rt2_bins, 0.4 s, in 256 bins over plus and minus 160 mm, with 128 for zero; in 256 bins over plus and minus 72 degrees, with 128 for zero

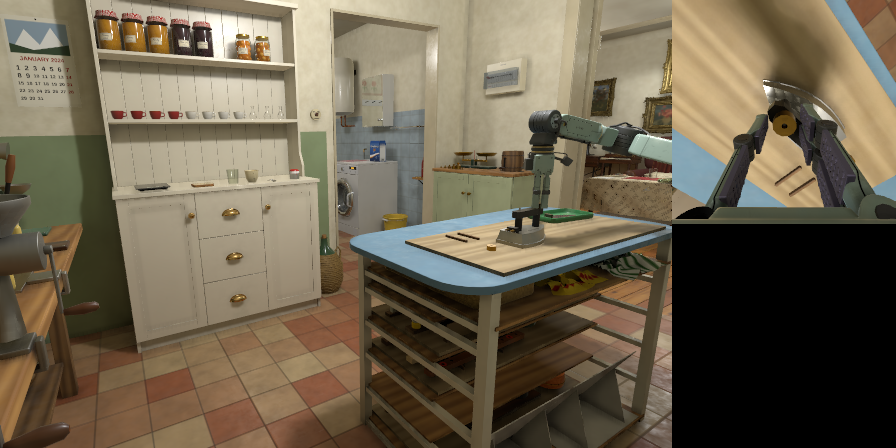R 716 26 916, 0 0 -100, -24 97 0, 37. Base. Camera 698 1400 1129, 47 -86 -22, -88 -48 -3

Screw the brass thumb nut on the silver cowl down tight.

0 128 128 128 128 128 99 227 128 128 128
